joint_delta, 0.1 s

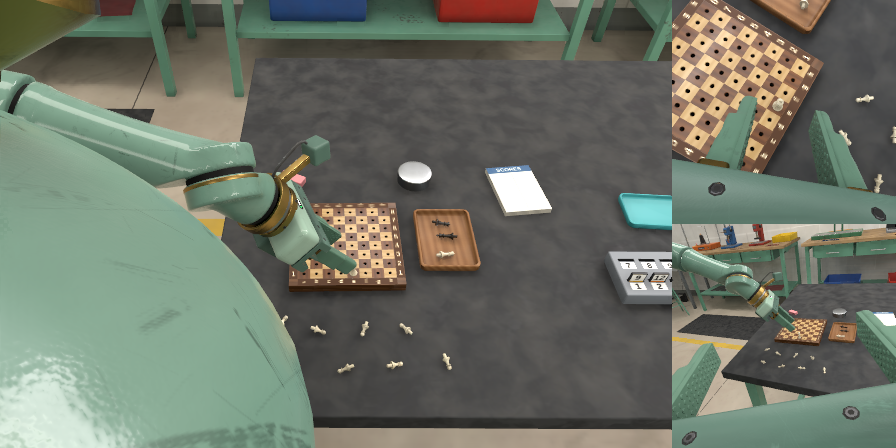R joints 30 31 -5 142 -109 74 -43, 384 -76 306, 22 97 -7, 97 -21 9, 110. L joints -38 93 26 127 -140 44 31, 477 366 75, 61 -16 -78, -24 -97 1, 44. Torso joints 260. Camera 194 -29 627, 40 57 -72, 82 -57 1

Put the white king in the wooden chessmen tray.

R501500500500500500501500 L495515496493505490509500
